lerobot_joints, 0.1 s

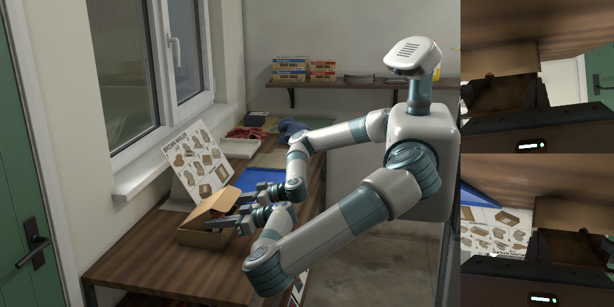R joints 68 24 -101 121 -12 -100 101, 669 -60 89, 97 -3 -25, 4 100 3, 2. L joints 62 37 -92 125 -16 -89 93, 673 132 94, 97 -1 -24, 1 100 -2, 2. Torso joints 646. Base. Camera 166 1353 821, 31 -89 -34, -95 -31 -6
{"right_j1.pos": 68.5, "right_j2.pos": 24.2, "right_j3.pos": -100.9, "right_j4.pos": 120.7, "right_j5.pos": -11.7, "right_j6.pos": -99.5, "right_j7.pos": 100.8, "right_grip.pos": 2, "left_j1.pos": 61.7, "left_j2.pos": 36.9, "left_j3.pos": -92.3, "left_j4.pos": 125.5, "left_j5.pos": -15.8, "left_j6.pos": -88.5, "left_j7.pos": 93.3, "left_grip.pos": 2, "t1.pos": 645.6, "forward.pos": 0.0, "left.pos": 0.0, "turn_left.pos": 0.0}

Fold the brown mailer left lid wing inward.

{"right_j1.pos": 68.6, "right_j2.pos": 24.2, "right_j3.pos": -100.5, "right_j4.pos": 120.7, "right_j5.pos": -10.6, "right_j6.pos": -99.7, "right_j7.pos": 100.4, "right_grip.pos": 0, "left_j1.pos": 61.6, "left_j2.pos": 37.2, "left_j3.pos": -92.3, "left_j4.pos": 125.6, "left_j5.pos": -15.1, "left_j6.pos": -88.1, "left_j7.pos": 93.5, "left_grip.pos": 0, "t1.pos": 645.3, "forward.pos": -0.1, "left.pos": 0.0, "turn_left.pos": 0.0}
